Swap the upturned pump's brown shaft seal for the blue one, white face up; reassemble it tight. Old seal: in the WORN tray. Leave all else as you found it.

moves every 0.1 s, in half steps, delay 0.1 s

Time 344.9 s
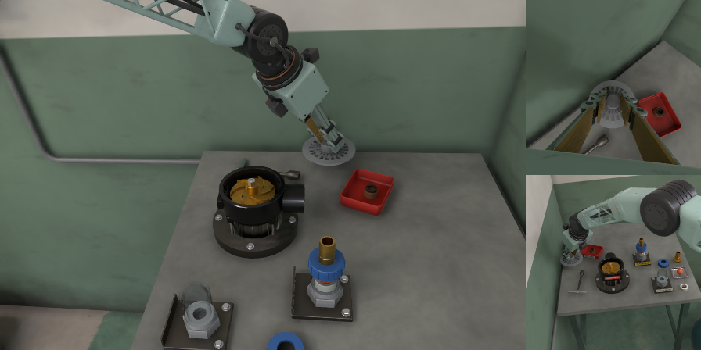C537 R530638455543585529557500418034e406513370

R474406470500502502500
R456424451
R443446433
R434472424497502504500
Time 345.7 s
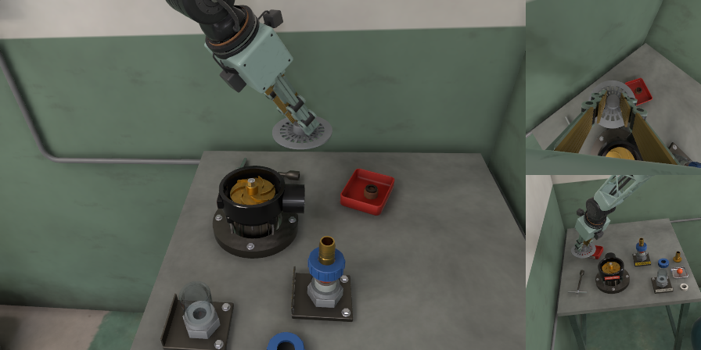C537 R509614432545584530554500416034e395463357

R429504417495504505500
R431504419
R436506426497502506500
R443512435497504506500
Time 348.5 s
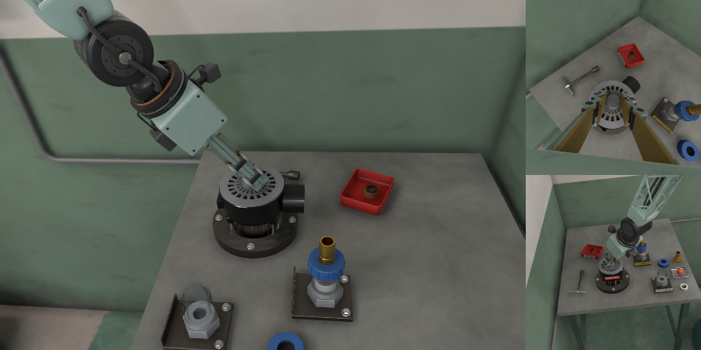C537 R486624406545585527552500414034e393454350

R500498500
R500496498
hold
hold
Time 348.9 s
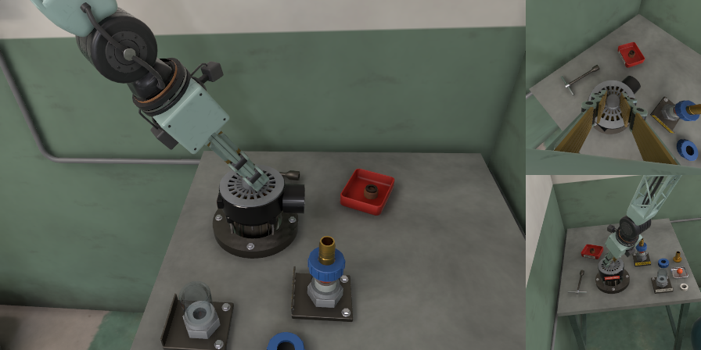C537 R487624406544586527552500414034e393454350

R500500500500500500500
hold
hold
hold
R500500500500500500516
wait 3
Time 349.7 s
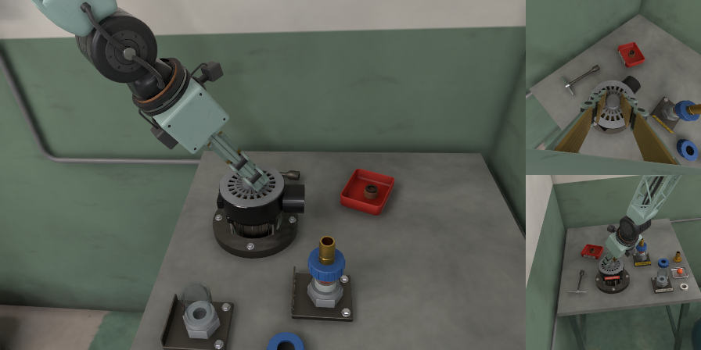C537 R486624407544586527552500414050e393454350

hold
hold
R496492497
R491474493
R482450487500502500514
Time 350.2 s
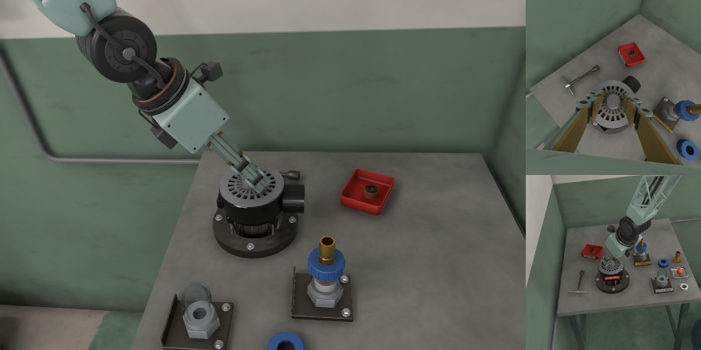C537 R486623406544586527552500414051e392452350

R474430484
R468416483500500500540
R464406481
R465406479498500502535
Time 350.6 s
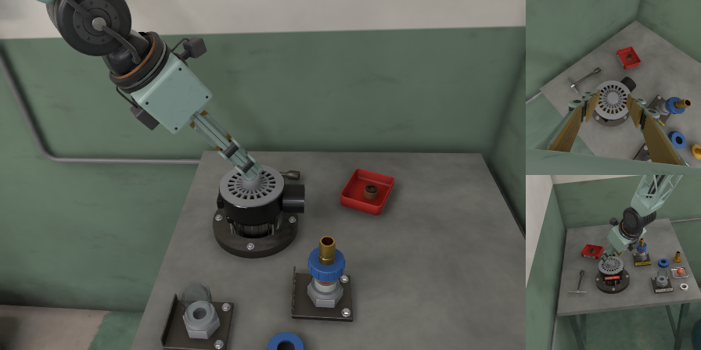C537 R480608403545585527551500414084e383437345

R468412481
R476426484498500502515
R481446489
R489464494
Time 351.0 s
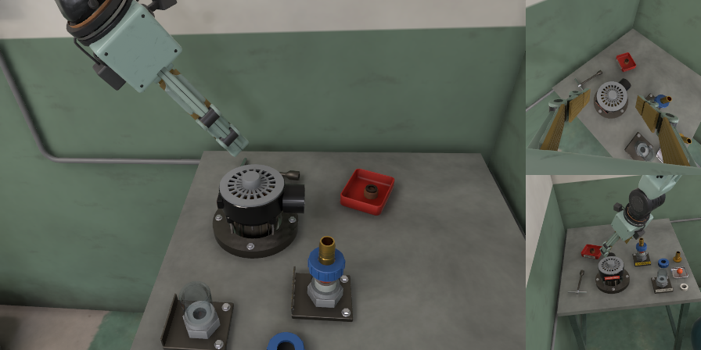C537 R475593399545585527552500414120e375427340

R494484499
hold
hold
hold
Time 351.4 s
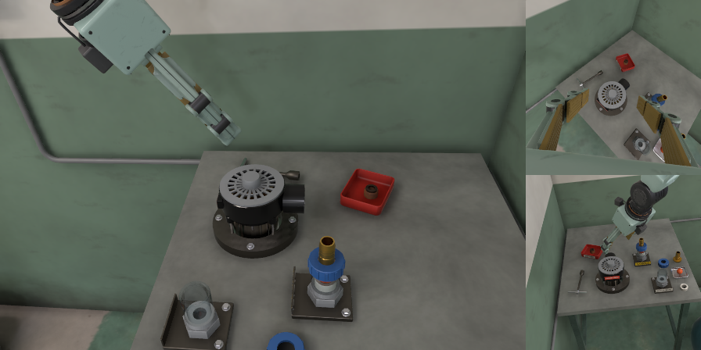C537 R473588398544586526552500414120e372423338

hold
hold
hold
hold
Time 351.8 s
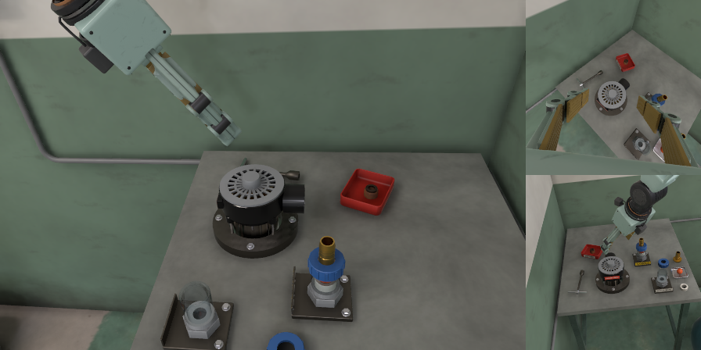C537 R473588399544586526552500414120e372423338

hold
hold
hold
hold
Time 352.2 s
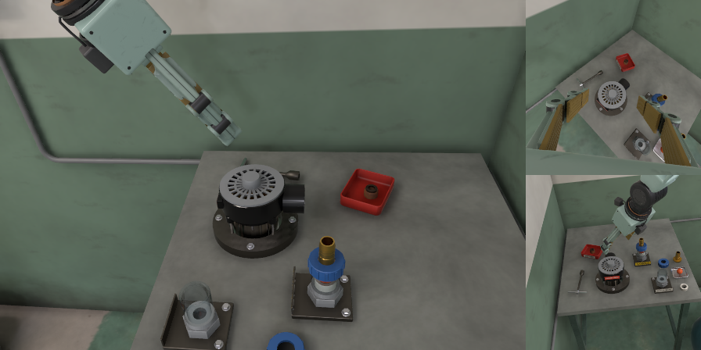C537 R473588399544586526552500414120e372423338

done
